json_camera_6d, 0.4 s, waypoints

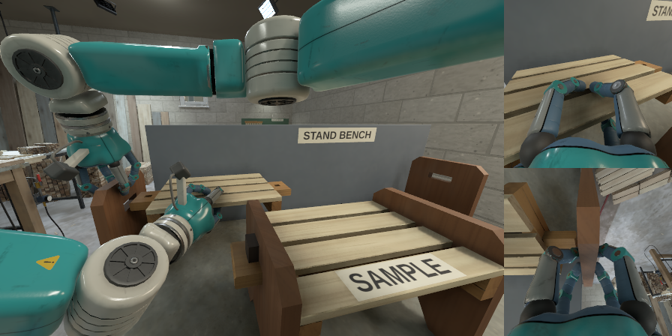R -274 38 346, -11 80 59, -83 -40 39, 22, tips 0 -17 122, 18 0 123, 0 18 122, -18 0 123. L -89 64 367, 18 -23 96, 73 -62 -28, 11, tips 0 12 121, 13 0 122, 0 -12 120, -10 0 123. Base. Head -35 15. Camera 327, 0 -97 -26
{"right": {"position": [-0.274, 0.038, 0.346], "rotation": [-0.544, 0.447, -0.710, -0.832, -0.398, 0.387], "gripper": 0.022, "thumb": [0.000, -0.017, 0.122], "index": [0.018, 0.000, 0.123], "middle": [0.000, 0.018, 0.122], "ring": [-0.018, 0.000, 0.123]}, "left": {"position": [-0.089, 0.064, 0.367], "rotation": [-0.663, -0.747, -0.059, 0.728, -0.624, -0.285], "gripper": 0.011, "thumb": [0.000, 0.012, 0.121], "index": [0.013, 0.000, 0.122], "middle": [0.000, -0.012, 0.120], "ring": [-0.010, 0.000, 0.123]}, "base": [0.000, 0.000, 0.000], "head": [-0.619, 0.263]}

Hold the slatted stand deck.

{"right": {"position": [-0.263, 0.037, 0.348], "rotation": [-0.546, 0.450, -0.707, -0.831, -0.396, 0.390], "gripper": 0.008, "thumb": [0.001, 0.005, 0.108], "index": [-0.017, 0.000, 0.098], "middle": [0.004, -0.014, 0.099], "ring": [0.014, 0.000, 0.099]}, "left": {"position": [-0.090, 0.063, 0.366], "rotation": [-0.670, -0.739, -0.063, 0.721, -0.629, -0.292], "gripper": 0.000, "thumb": [0.000, -0.006, 0.107], "index": [-0.017, 0.000, 0.098], "middle": [0.000, 0.015, 0.100], "ring": [0.022, 0.000, 0.095]}, "base": [0.000, 0.000, 0.001], "head": [-0.618, 0.263]}
